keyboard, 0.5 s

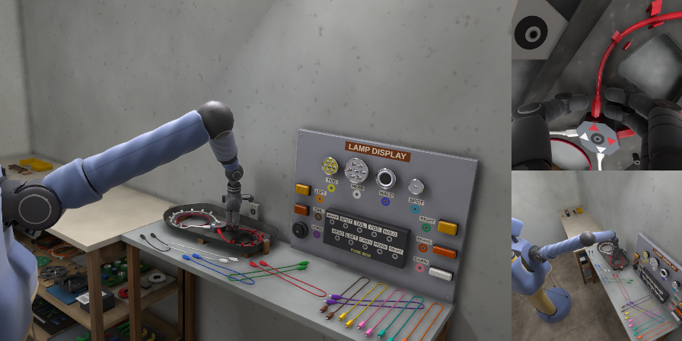R -62 792 1843, 2 99 14, -4 14 -99, 23, tips 0 -24 159, 15 22 160, -15 23 161. Base. Camera 832, 1 28 96, 100 -4 0

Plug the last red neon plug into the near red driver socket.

> x16 thumb 0 8 0 index 0 -9 0 middle 0 -10 0
